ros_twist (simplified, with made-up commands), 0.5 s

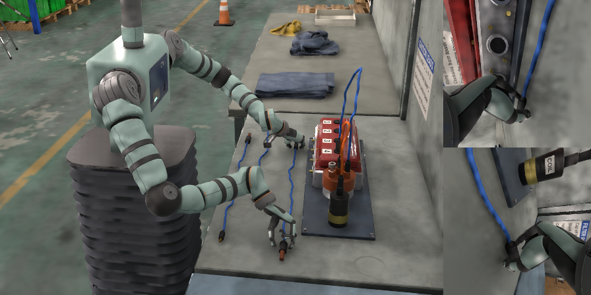R 490 -269 817, 0 -52 -85, 100 0 0, 20, tips 13 16 105, 13 62 106, 5 36 62. L 490 362 813, 0 60 -80, -100 0 0, 16, tips 13 -19 104, 13 -59 106, 6 -36 63. Base. Camera 576 -1479 1729, -18 88 -45, 98 18 -4

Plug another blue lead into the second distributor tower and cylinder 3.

right_twist: {linear: {x: 0.000, y: -0.002, z: -0.002}, angular: {x: 0.00, y: 0.00, z: 0.00}}
right_gripper: {position: 0.012}
right_thumb: {thumb_x: 0.000, thumb_y: 0.012, thumb_z: 0.000}
right_index: {index_x: 0.000, index_y: -0.013, index_z: 0.000}
right_middle: {middle_x: 0.000, middle_y: 0.000, middle_z: 0.000}
left_twist: {linear: {x: 0.000, y: 0.000, z: 0.000}, angular: {x: 0.00, y: 0.00, z: 0.00}}
left_gripper: {position: 0.008}
left_thumb: {thumb_x: 0.000, thumb_y: -0.012, thumb_z: 0.000}
left_index: {index_x: 0.000, index_y: 0.013, index_z: 0.000}
left_middle: {middle_x: 0.000, middle_y: 0.000, middle_z: 0.000}
cmd_vel: {linear: {x: 0.000, y: 0.000}, angular: {z: 0.000}}
